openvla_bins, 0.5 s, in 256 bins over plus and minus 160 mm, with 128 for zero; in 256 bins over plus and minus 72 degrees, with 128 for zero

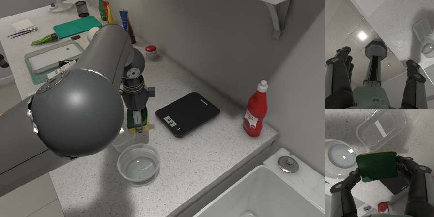R -76 23 764, 2 58 82, -7 -81 58, 77, tips 0 -49 145, 23 44 147, 0 45 147, -23 97 134. L -508 -130 648, 7 73 68, 98 7 -18, 126, tips 0 76 145, 23 -74 147, 0 -74 147, -23 -74 147. Camera 1592, -8 -73 -68

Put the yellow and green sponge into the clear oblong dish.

81 124 152 125 104 102 124 128 128 128 128 128 128 128 128 128 128 128 128 128 128 128 128 128 128 255 128 128 128 128 128 128 128 128 128 128 128 128
